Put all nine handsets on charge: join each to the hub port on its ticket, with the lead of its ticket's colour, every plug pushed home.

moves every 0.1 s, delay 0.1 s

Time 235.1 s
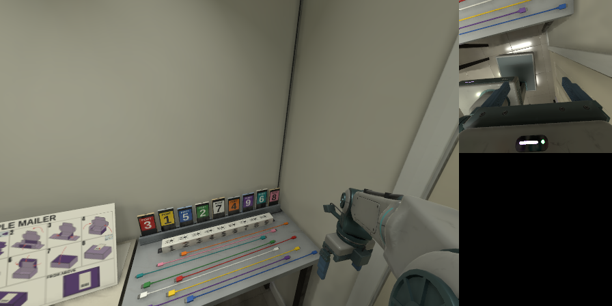C520 R581620325499600501598500518110e537532255 E489520

hold
R498500502
R491498510502499499500
R479495524504499498500
R462491538506498498500
R444489548509497498500
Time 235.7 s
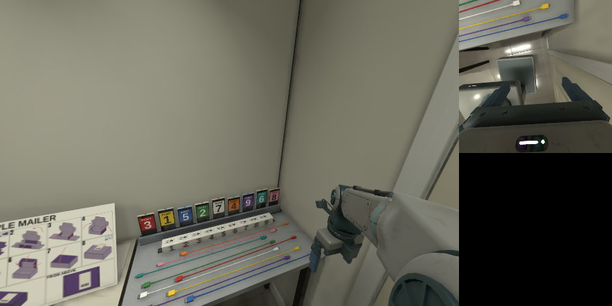C520 R573618334502600505598497520110e537532255 E489520

R426487550511496499500
R411485546513496501500
R401484537513495504500
R398485525512495506500
R404486512510495507500
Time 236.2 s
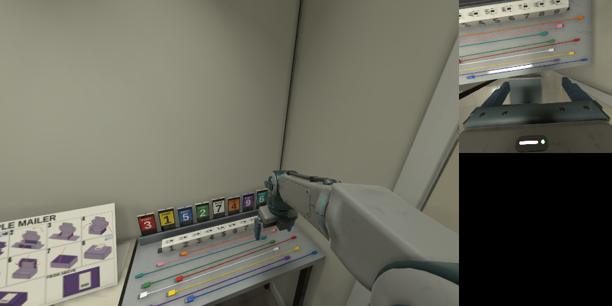C520 R529611354499597525596495526110e536532256 E489520

R418488502508496507500
R439491497505496506500
R463495496503498505500e496500497
R484499498501499503500
hold
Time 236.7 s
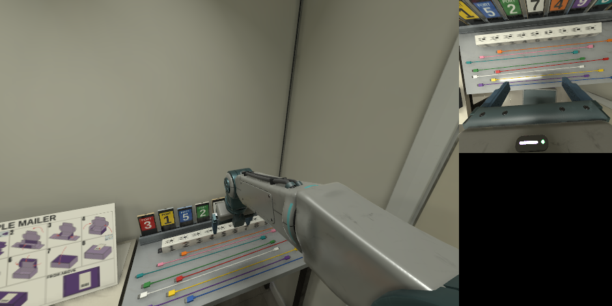C520 R502607354490594533595500530110e534532255 E489520

hold
hold
hold
R500499500
hold
Re501505499
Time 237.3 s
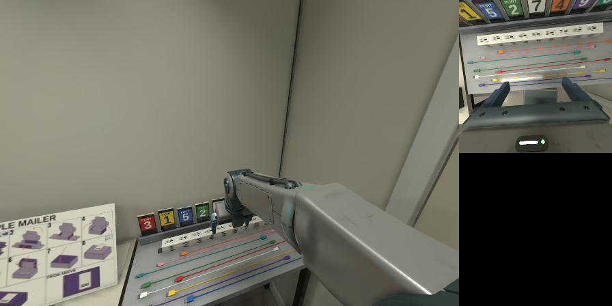C520 R502607354489594532595500530110e534532254 E489520

Re501509498
Re501512497
Re501513497
R500499501e501515498
Re501517498
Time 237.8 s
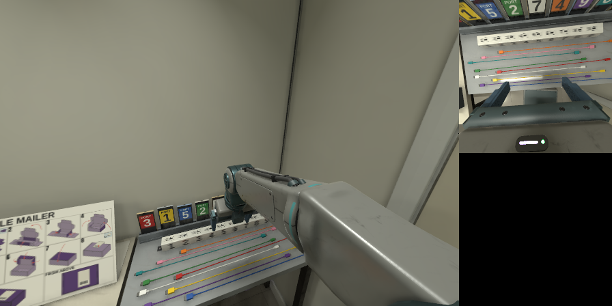C520 R502602354489594532595500530110e535533253 E489520

Re500519497
Re500520497
Re501521498
Re501522499
Re500523499
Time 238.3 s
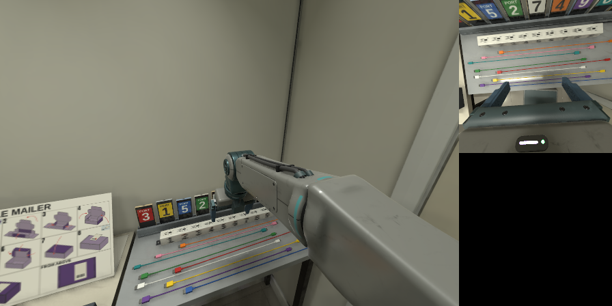C520 R502592355489594532595500530110e535533253 E489520

Re500523500
Re500522500
Re500522501
Re499522502
Re499522502
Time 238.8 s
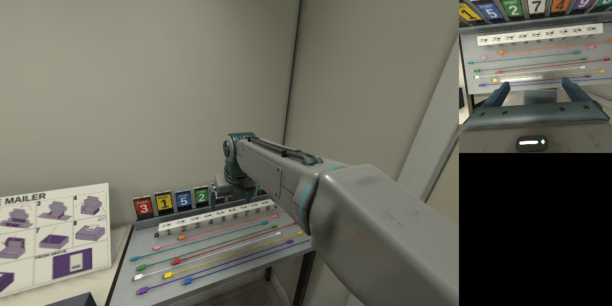C520 R502579354489594532595500530110e535532253 E489520

Re499522503
Re499522503
Re499522504
Re499519504
R500501501e499516504
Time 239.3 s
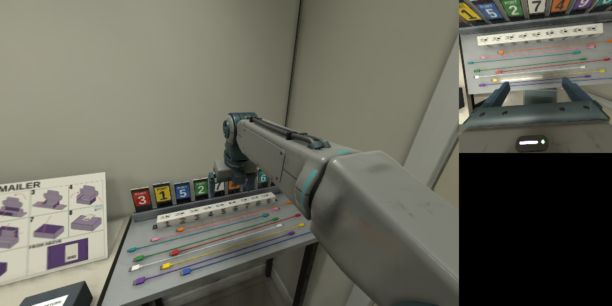C520 R502568354489594532595500530110e535532254 E489520

Re499513503
Re499511502
hold
Re500506501
R500501500
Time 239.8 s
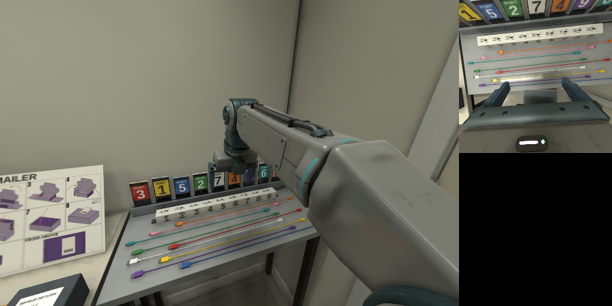C520 R502564355489594533595500531110e534532256 E489520

hold
hold
hold
E501501
E508516
E521541
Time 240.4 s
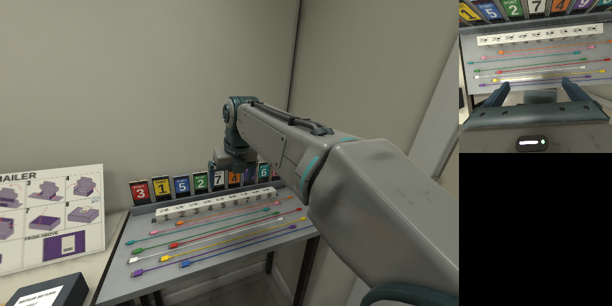C520 R503563355490594532595500530110e534531256 E489520

E532566
E536573
E528557
hold
hold
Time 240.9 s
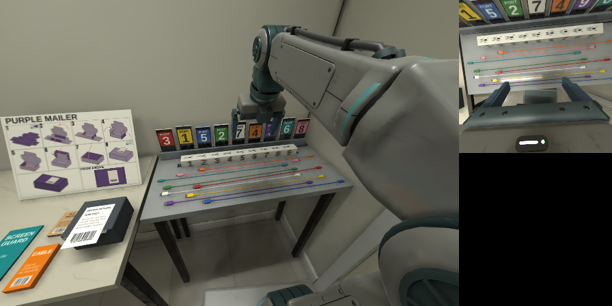C537 R522556354494594534599500516110e538525252 E498537

hold
hold
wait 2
R506502502499497498460
R512505505498494496460
R520509509496492495460
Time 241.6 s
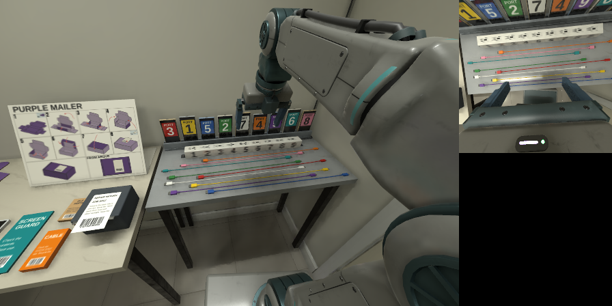C538 R524556355495594533598499518093e538524253 E498538

R525511511495490493460
R530513514494487492466
R533514515493485490500
R536515516493484490500
R536515516493484490500
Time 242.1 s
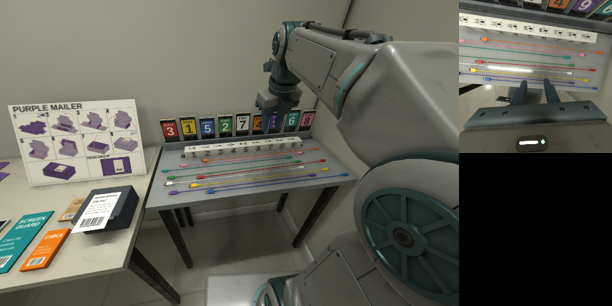C538 R538562361502597523591489539035e538523264 E498538

R536515516493485490500
R536515516493485489500
R536516516493484489500
R535516516493484490500
R535516517492484490500
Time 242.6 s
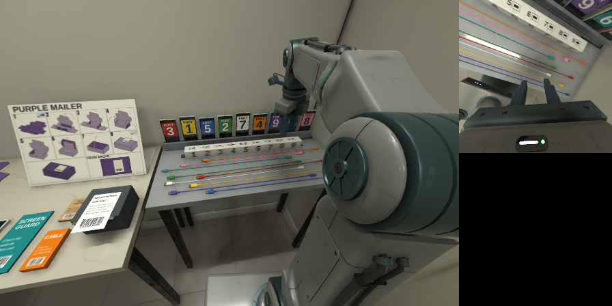C538 R556570369515598513574480564035e537525277 E498538

R535516517493484489500
R535516517493484489500
R534516516493485490500
R534516517493485490500
R534516517493484490500
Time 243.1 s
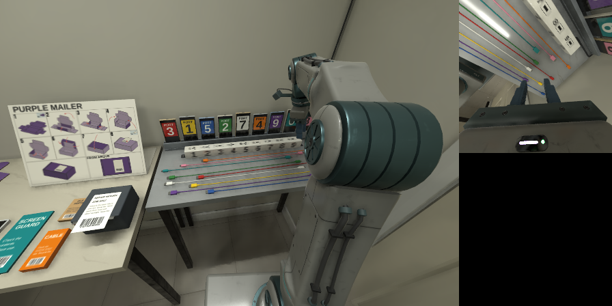C538 R574578377530595506550480584035e539527290 E498538

R534516517493484490500
R533517518493484490500
R532517518494484489500
R532518519494484489500
R531518519493484490500
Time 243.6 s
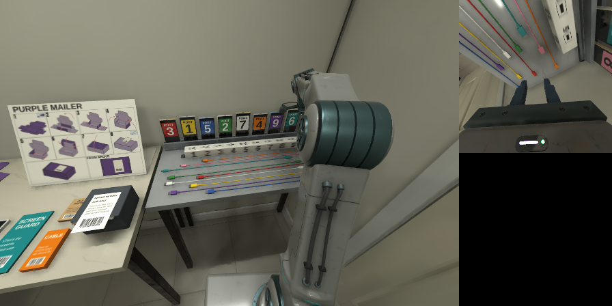C538 R591586386545589505520485597035e541531301 E498538

R529520521493484490500
R523523525493484490500
R517527528494485490500
R513531527495488492500
R510530522497491494500
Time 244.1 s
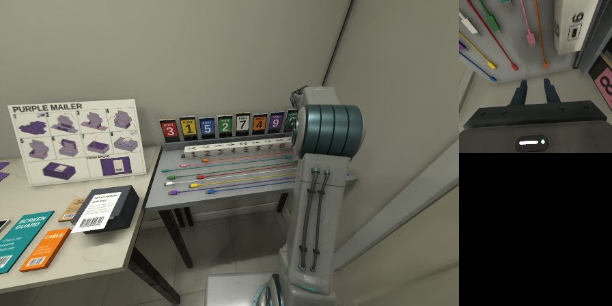C538 R603598398558581507492497600035e543538313 E498538

R508526514498494496500
R507520507
R504511502500499499500
R502504501
hold
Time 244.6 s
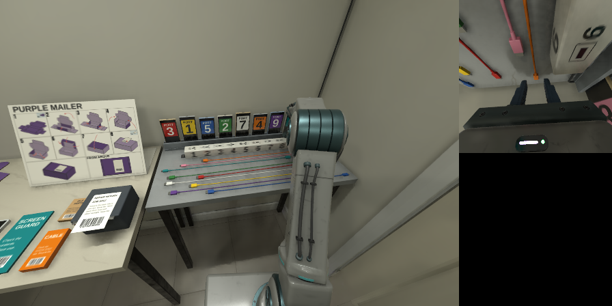C538 R607608404561579509485500599035e544541318 E498538

hold
hold
R506505501500499500485
R513510503
R513511503500499500500
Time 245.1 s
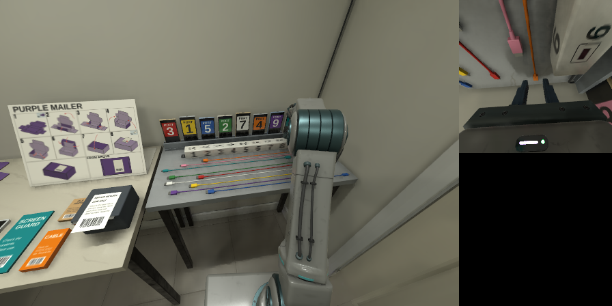C538 R609610404561578510484500599020e545542319 E498538

R508508502
R503506500
R501506500
R500504500
R500502500
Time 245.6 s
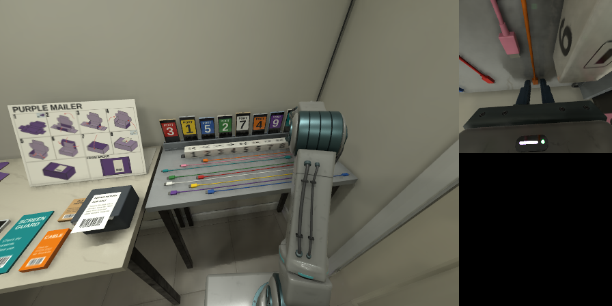C538 R611613405561578510483500599020e546543320 E498538

hold
R500500500500500500481
hold
hold
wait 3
R499492500502502502500
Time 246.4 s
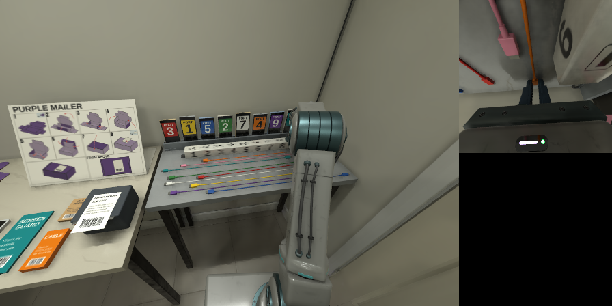C538 R611613405561578510483500599011e546543320 E498538

R498484499503504505500
R495476498505506507500
R492475499506508509500
R488472498508510511500
R484472497509511513500
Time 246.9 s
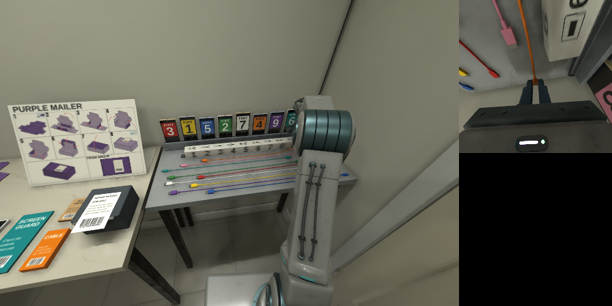C538 R608603404552585511496489599011e548541316 E498538

R481473496509511513500
R480475496509511513500
R479477496509511513500
R477478496509511514500
R476480496509512514500
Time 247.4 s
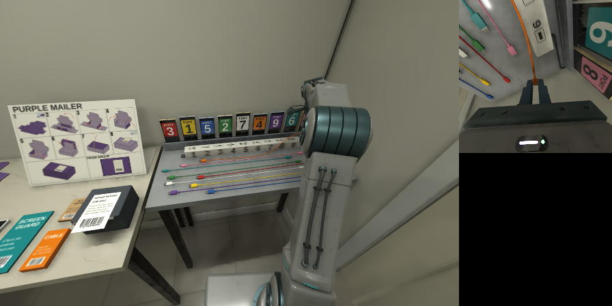C538 R597590402534592518519475595011e548536309 E498538

R477481496509512513500
R476481495509512513500
R475482495510511514500
R474483495510511514500
R474483495509511513500
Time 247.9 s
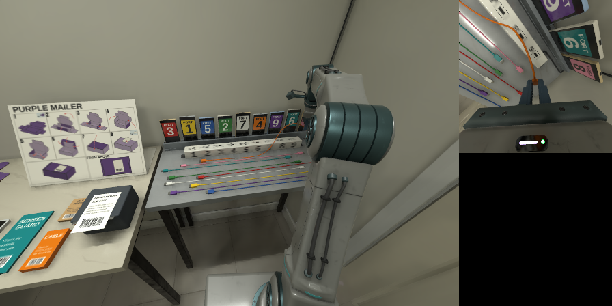C538 R585581400517594529544466583011e546532301 E498538

R473484495509511513500
R473484495509512514500
R474484495509512514500
R474484496509511513500
R474485497509511513500
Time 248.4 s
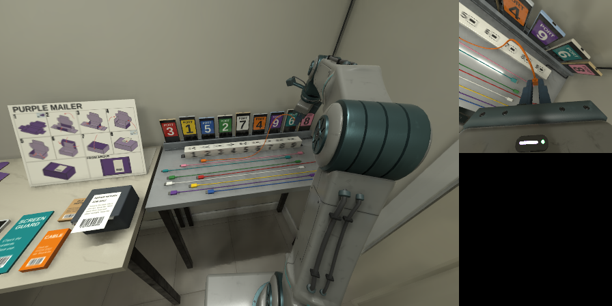C538 R572573397503591542567467566011e543528290 E498538

R474485497510511513500
R474486498510512514500
R473485498510511514500
R473486500509511513500
R474487501509511513500
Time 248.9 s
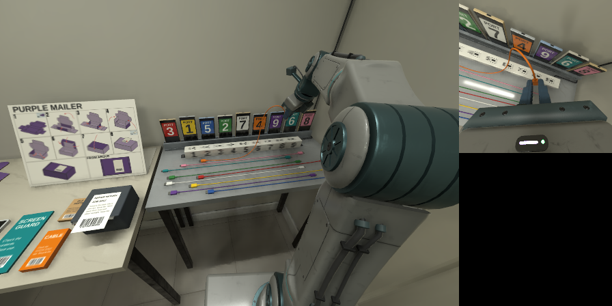C538 R557565397492580559587477544011e540525279 E498538

R474488502509512513500
R475489504510512514500
R475491510510511513500
R477495517509511513500
R480502531508509511500
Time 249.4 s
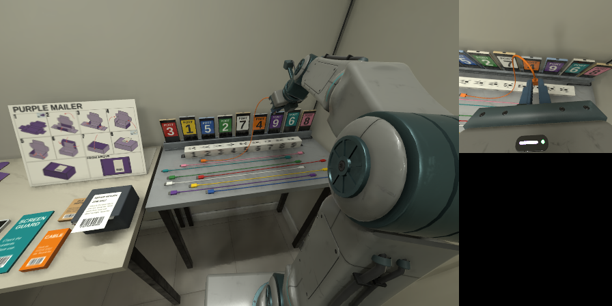C538 R545561402488567573597493522011e538524273 E498538

R486509542506507509500
R491511546504505506500
R492508540503503504500
R494504530
R497503522502501501500
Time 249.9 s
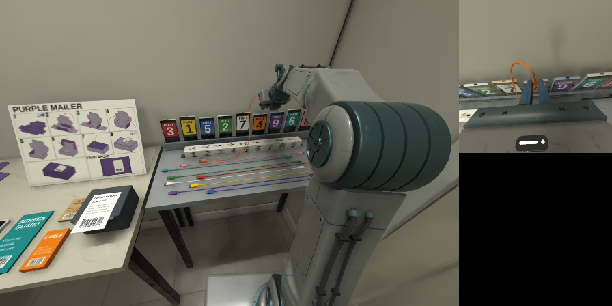C538 R540564420488562577599500516011e539527288 E498538

R499501512
hold
hold
hold
R500501500
R500503500
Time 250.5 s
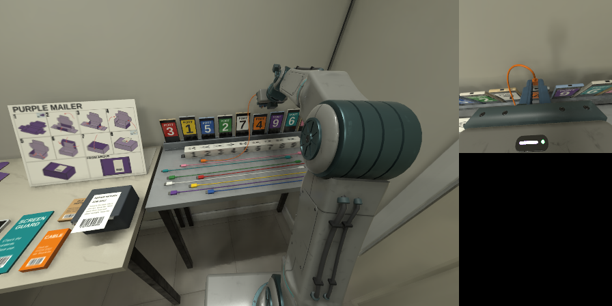C538 R540565424488561578599500515011e539528291 E498538

R500505500
R500506500
R500506500
R500506500
R500505500500500499500
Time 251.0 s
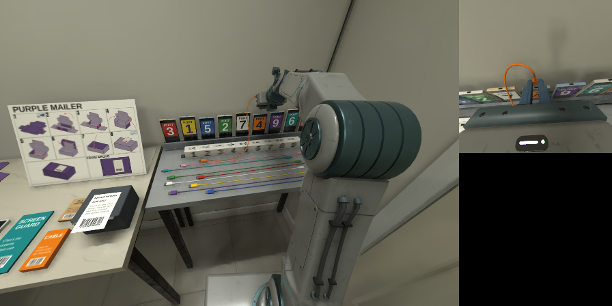C538 R540568424488561578599500515011e539528291 E498538

R500505500
R500506500
R500506500
R500506500
R500505500
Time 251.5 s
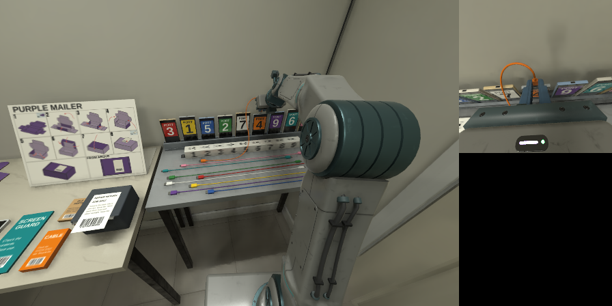C538 R540570424488561578599499515011e539528291 E498538

R500506501
R500507501499500500500
R500508501
R500509502498500500500
R500512502
